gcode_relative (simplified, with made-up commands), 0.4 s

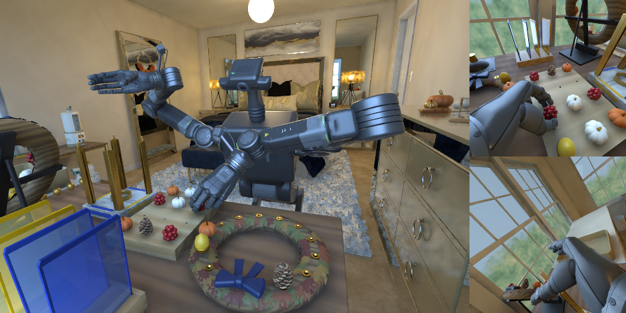R 430 -383 398, 98 2 -18, 5 -99 15, 96, tips 15 -12 123, 21 106 124, 4 106 125, -13 107 122, -28 104 102. L 469 -74 53, -4 -57 -82, -100 7 0, 29, tips 15 -22 125, 24 -67 126, 6 -67 126, -10 -40 66, -21 -39 60. Base. Camera 992 247 357, -89 -36 -27, -36 93 -4

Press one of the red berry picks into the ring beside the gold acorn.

T2 G91 G1 X0.0 Y0.0 Z0.0 A0.0 B0.0 C0.0 S12.8
T2 M100 (thumb) 0.9 -16.4 -4.8
T2 M100 (index) -0.7 6.9 -2.8
T2 M100 (middle) 0.0 4.6 -2.6
T2 M100 (ring) 0.0 0.2 -3.0
T2 M100 (little) -0.2 0.1 -2.7
